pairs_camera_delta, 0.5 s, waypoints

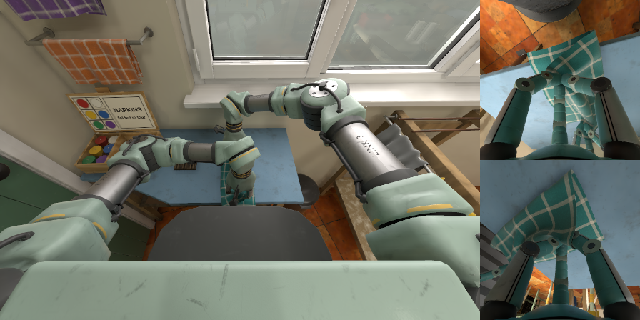R -21 -7 696, 0 74 68, 88 -32 35, 0, tips 0 -3 147, 9 3 149, -5 6 149. L 3 120 598, 0 58 82, -96 21 -16, 1, tips 0 10 144, 7 -1 144, -6 -4 144. Base. Head 0 54. Camera 619, 0 -58 -82

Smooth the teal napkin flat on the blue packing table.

R: position x=+18 y=+12 z=+17 grip=+21 thumb thumb_x=+0 thumb_y=+18 thumb_z=-10 index index_x=-26 index_y=-13 index_z=-18 middle middle_x=+23 middle_y=-17 middle_z=-18 | L: position x=+24 y=+17 z=+24 rotation rx=-0.2 ry=+0.1 rz=+0.0 grip=-1 thumb thumb_x=+0 thumb_y=-10 thumb_z=-6 index index_x=-16 index_y=+5 index_z=-10 middle middle_x=+13 middle_y=+9 middle_z=-10 | base forward=+0 left=+0 turn_left=+0.0
